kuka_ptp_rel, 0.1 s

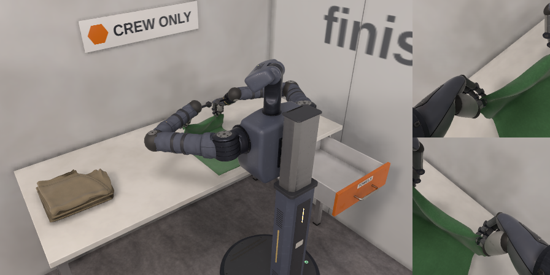R joints 85 38 -86 109 42 -75 73, 601 -108 914, 18 1 -98, 98 4 18, 0, tips 18 46 121, 22 59 126, 4 54 124, -12 50 122, -27 51 109. L joints 81 37 -81 109 39 -80 73, 602 107 916, 19 0 -98, -98 1 -19, 0, tips 20 -48 121, 23 -61 126, 3 -53 124, -13 -51 122, -28 -52 109. Torso joints 599. Base. Camera -920 952 1877, 72 -46 -51, -56 -83 -4

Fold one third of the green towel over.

R: PTP_REL {A1 -0.39, A2 1.00, A3 -0.16, A4 3.53, A5 -2.12, A6 -1.47, A7 2.23}
R: SET_ring({ring_x 0.0, ring_y -0.9, ring_z 0.0})
L: PTP_REL {A1 -0.21, A2 0.65, A3 -0.01, A4 2.73, A5 -0.87, A6 -1.58, A7 1.41}
